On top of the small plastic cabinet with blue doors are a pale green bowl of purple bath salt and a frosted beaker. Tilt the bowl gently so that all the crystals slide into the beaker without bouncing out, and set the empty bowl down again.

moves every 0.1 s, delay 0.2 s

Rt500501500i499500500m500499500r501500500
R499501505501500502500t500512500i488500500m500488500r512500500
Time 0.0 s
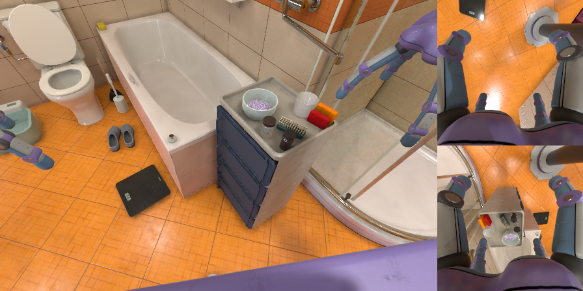C552 R596571337500600500404500529195t500390679i609500679m500609679r391500679 L399571295500600500599500514195t500610679i610500679m500390679r390500679

R498503514503499505500
R497505522506499507500t500510500i489500500m500489500r511500500
R496506527507498509500t500506499i490500499m500490499r510500499
R495507531508498510500t500505500i489500500m500489500r511500500
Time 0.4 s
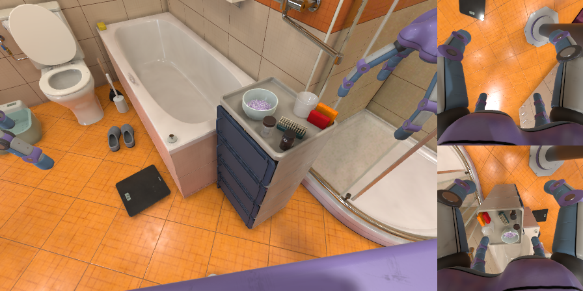C552 R596572341495600503404495529177t500401679i598500679m500598679r402500679 L399571295500600500599500514195t500610679i610500679m500390679r390500679

R494508534509498511500t500505500i489500500m500489500r511500500
R493508536510499512500t500507500i488500500m500488500r512500500
R493508538511499513500t500508500i489500500m500489500r511500500
R492508539511499513500t500509500i489500500m500489500r511500500
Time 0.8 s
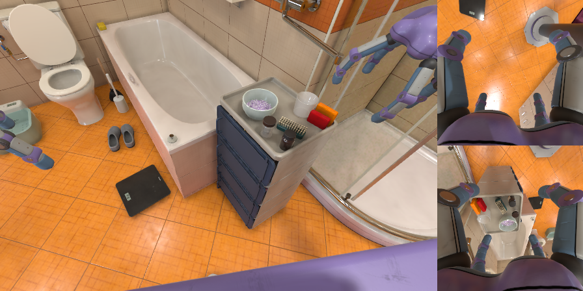C552 R593575354480597514406477524159t500408679i586500679m500586679r414500679 L399571295500600500599500514195t500610679i610500679m500390679r390500679

R492509540511499513500t500509500i488500500m500488500r512500500
R491510542512500514500t500509500i488500500m500488500r512500500
R489511545513500515500t500509500i488500500m500488500r512500500
R489512546514500515500t500509500i488500500m500488500r512500500
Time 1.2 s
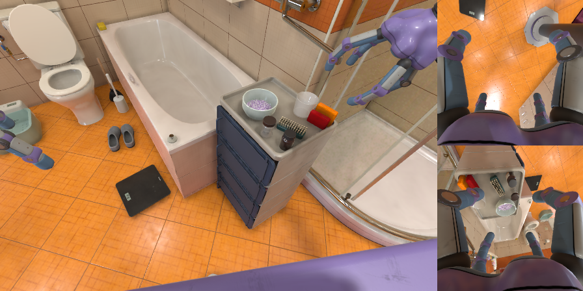C552 R589578371462588528412456518134t500419679i572500679m500572679r428500679 L399571295500600500599500514195t500610679i610500679m500390679r390500679

R488512546514501515500t500509500i488500500m500488500r512500500
R488511545514502515500t500511500i488500500m500488500r512500500
R487511544514502515500t500512500i488500500m500488500r513500500
R488512542514503515500t500512500i487500500m500487500r513500500
